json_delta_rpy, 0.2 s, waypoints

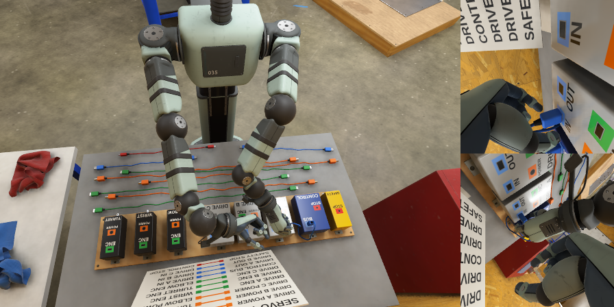R 689 54 1040, 68 66 -31, -73 58 -36, 16, tips 13 19 105, 13 59 106, 5 37 62, -8 34 56. L 629 172 919, 5 73 -68, -100 3 -3, 21, tips 12 -16 104, 13 -62 105, 6 -37 62, -8 -34 55. Base. Camera 795 -88 1778, -48 10 -87, 13 99 4

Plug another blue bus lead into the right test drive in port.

{"right": {"position": {"x": 0.0, "y": 0.1, "z": -0.3}, "index": {"index_x": -0.1, "index_y": -0.1, "index_z": 0.0}, "middle": {"middle_x": -0.1, "middle_y": 0.1, "middle_z": -0.6}, "ring": {"ring_x": 0.8, "ring_y": 0.0, "ring_z": 0.1}}, "left": {"position": {"x": -0.6, "y": 0.4, "z": -0.5}, "grip": 0.25, "thumb": {"thumb_x": 0.1, "thumb_y": 0.6, "thumb_z": 0.2}, "index": {"index_x": 0.0, "index_y": 0.2, "index_z": 0.0}, "middle": {"middle_x": 0.0, "middle_y": 0.0, "middle_z": 0.1}, "ring": {"ring_x": 0.0, "ring_y": 0.0, "ring_z": -0.7}}, "base": {"forward": -0.1, "left": 0.1, "turn_left": 0.0}}
